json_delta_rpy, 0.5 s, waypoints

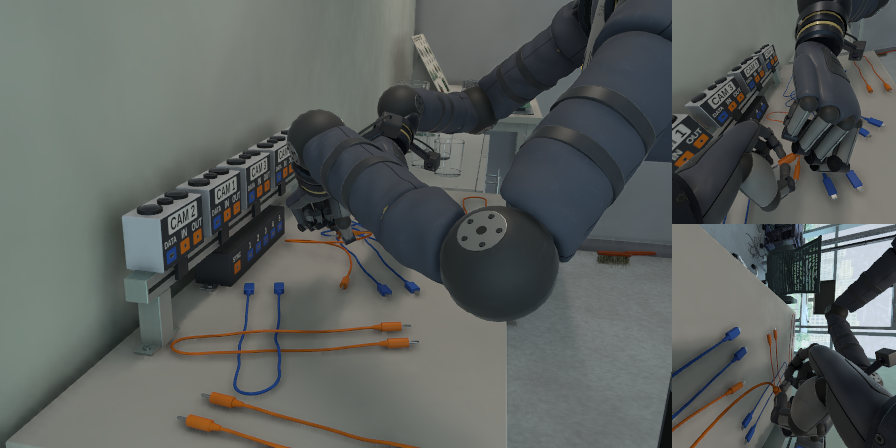R 420 58 98, 54 44 -72, -63 77 0, 12, tips 17 28 107, 17 66 108, 6 44 74, -10 40 66, -22 39 60. L 441 73 78, -25 -24 -94, -58 81 -5, 1, tips 18 -35 106, 18 -57 108, 7 -45 65, -10 -42 58, -21 -41 53. Base. Camera 237 956 397, 23 -92 -31, -97 -24 1

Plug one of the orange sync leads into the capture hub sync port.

{"right": {"position": {"x": 7.3, "y": 4.0, "z": -15.8}, "rotation": {"roll": 0.6, "pitch": -0.8, "yaw": 5.0}, "grip": 0.03, "thumb": {"thumb_x": 1.3, "thumb_y": 7.5, "thumb_z": -2.4}, "index": {"index_x": 1.2, "index_y": -7.1, "index_z": -2.4}, "middle": {"middle_x": 0.0, "middle_y": 0.0, "middle_z": -1.0}, "ring": {"ring_x": 0.0, "ring_y": 0.2, "ring_z": -1.2}, "little": {"little_x": 0.4, "little_y": 0.0, "little_z": -0.7}}, "left": {"position": {"x": -0.1, "y": 0.0, "z": 0.1}, "grip": 0.00, "thumb": {"thumb_x": -0.1, "thumb_y": -2.9, "thumb_z": -0.6}, "index": {"index_x": 0.6, "index_y": 3.0, "index_z": -1.4}, "middle": {"middle_x": 0.0, "middle_y": 0.0, "middle_z": 0.2}, "ring": {"ring_x": -0.1, "ring_y": 0.0, "ring_z": 0.1}, "little": {"little_x": 0.4, "little_y": 0.1, "little_z": -0.8}}, "base": {"forward": -0.1, "left": 0.0, "turn_left": 0.0}}
